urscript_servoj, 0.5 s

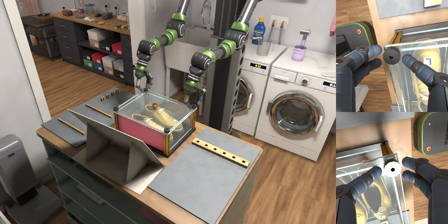R joints -6 33 61 -6 -64 -168, 691 -165 1034, -17 2 -99, -98 9 17, 31, tips 0 -24 145, 12 24 146, -12 23 147. L joints -5 33 61 6 -64 167, 691 160 1034, -16 5 -99, 95 -28 -17, 31, tips 0 24 145, 12 -24 146, -12 -23 146. Torso joints 837. Base. Camera 1721 696 1748, -69 -47 -55, -56 83 0
servoj([-0.1011, 0.5702, 1.0650, -0.1074, -1.1163, -2.9242]) # right
rq_move(193) # right
set_thumb([0.000, -0.024, 0.145]) # right
set_index([0.012, 0.024, 0.146]) # right
set_middle([-0.012, 0.023, 0.147]) # right
servoj([-0.0892, 0.5746, 1.0584, 0.1098, -1.1148, 2.9228]) # left
rq_move(192) # left
set_thumb([0.000, 0.024, 0.145]) # left
set_index([0.012, -0.024, 0.146]) # left
set_middle([-0.012, -0.023, 0.146]) # left
set_torso([0.837])
set_base([0.000, 0.000, 0.0000])

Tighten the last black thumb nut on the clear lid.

servoj([-0.1098, 0.5790, 1.0403, -0.2209, -1.1378, -2.6863]) # right
rq_move(242) # right
set_thumb([0.000, -0.020, 0.145]) # right
set_index([0.012, 0.018, 0.146]) # right
set_middle([-0.012, 0.018, 0.147]) # right
servoj([-0.0795, 0.5821, 1.0360, 0.2240, -1.1385, 2.6842]) # left
rq_move(211) # left
set_thumb([0.000, 0.022, 0.145]) # left
set_index([0.012, -0.019, 0.146]) # left
set_middle([-0.012, -0.019, 0.146]) # left
